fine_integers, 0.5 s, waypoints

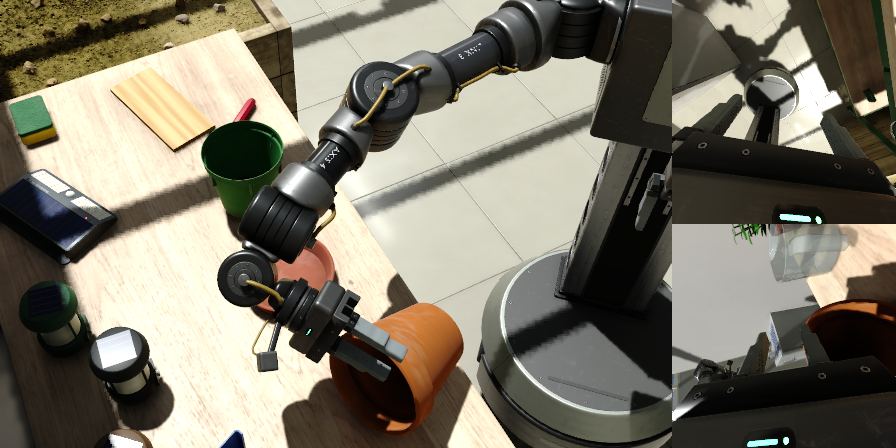R 687 -376 193, 12 94 -33, 11 -34 -93, 44. L 386 -37 228, 0 0 -100, 0 -100 0, 110. Camera 1172 -273 1111, -58 -20 -79, -31 95 -1
68701,-37586,19326,-19070,-257,-1907,4414,38584,-3654,22774,-31410,-10,11,11000

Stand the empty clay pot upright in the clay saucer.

69171,-37521,16154,-19051,-362,-1705,4414,38505,-3676,22824,-31413,-9,5,11000
